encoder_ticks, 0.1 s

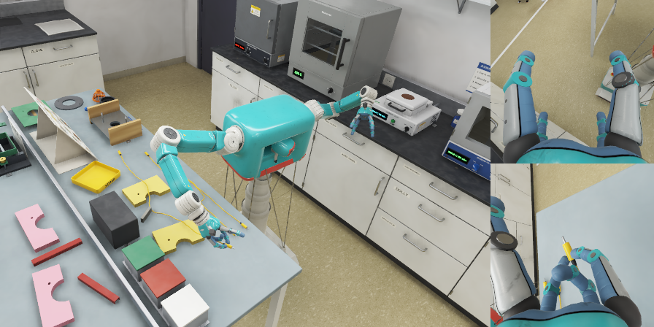R joints 42 115 -58 96 -27 45 -63, 445 -541 124, 55 41 -73, -60 -42 -68, 67, tips 0 -98 106, 6 0 122, 0 -17 79, -15 0 127. L joints -26 57 71 127 -57 94 -89, 241 449 188, 51 -59 -62, -43 -80 41, 126, tips 0 73 123, 73 0 123, 0 -73 123, -73 0 123. Torso joints 369. Base. Camera 1170 -1089 1214, -61 50 -61, 59 81 8
2530,3358,1394,3135,1740,2564,1330,67,0,-98,106,6,0,122,0,-17,79,-15,0,127,1752,2700,2852,3489,1398,3122,1033,126,0,73,123,73,0,123,0,-73,123,-73,0,123,369,0,0,2048

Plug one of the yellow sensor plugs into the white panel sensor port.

2529,3358,1394,3135,1740,2564,1330,67,0,-98,106,1,0,120,0,-17,79,-10,0,125,1753,2700,2851,3488,1398,3121,1033,126,0,73,123,73,0,123,0,-73,123,-73,0,123,369,1,1,2042
